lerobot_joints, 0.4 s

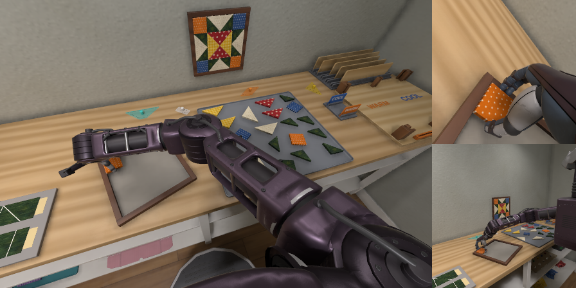R joints 76 -13 -94 65 44 -68 70, 522 225 27, 0 0 -100, 95 31 0, 51, tips 13 7 105, 20 71 105, 5 71 105, -8 35 51, -18 34 46. Torso joints 622. Base. Head -17 52. Camera 124 -23 516, 59 -18 -78, -29 -96 0
{"j1.pos": 76.3, "j2.pos": -13.0, "j3.pos": -94.0, "j4.pos": 64.8, "j5.pos": 43.5, "j6.pos": -67.7, "j7.pos": 69.9, "grip.pos": 64, "thumb_x.pos": 12.8, "thumb_y.pos": 7.1, "thumb_z.pos": 104.6, "index_x.pos": 19.7, "index_y.pos": 70.9, "index_z.pos": 105.3, "middle_x.pos": 5.5, "middle_y.pos": 71.0, "middle_z.pos": 105.3, "ring_x.pos": -8.3, "ring_y.pos": 34.6, "ring_z.pos": 51.0, "little_x.pos": -17.9, "little_y.pos": 33.7, "little_z.pos": 46.4, "t1.pos": 621.8, "forward.pos": 0.0, "left.pos": 0.0, "turn_left.pos": 0.0, "pan.pos": -17.1, "tilt.pos": 51.6}

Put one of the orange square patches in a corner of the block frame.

{"j1.pos": 76.3, "j2.pos": -13.0, "j3.pos": -94.0, "j4.pos": 64.8, "j5.pos": 43.6, "j6.pos": -67.8, "j7.pos": 69.9, "grip.pos": 72, "thumb_x.pos": 11.7, "thumb_y.pos": 3.9, "thumb_z.pos": 104.6, "index_x.pos": 19.7, "index_y.pos": 74.0, "index_z.pos": 105.3, "middle_x.pos": 5.5, "middle_y.pos": 75.0, "middle_z.pos": 105.3, "ring_x.pos": -8.3, "ring_y.pos": 34.7, "ring_z.pos": 51.9, "little_x.pos": -17.6, "little_y.pos": 33.7, "little_z.pos": 46.4, "t1.pos": 621.8, "forward.pos": 0.0, "left.pos": 0.0, "turn_left.pos": 0.0, "pan.pos": -17.1, "tilt.pos": 51.6}
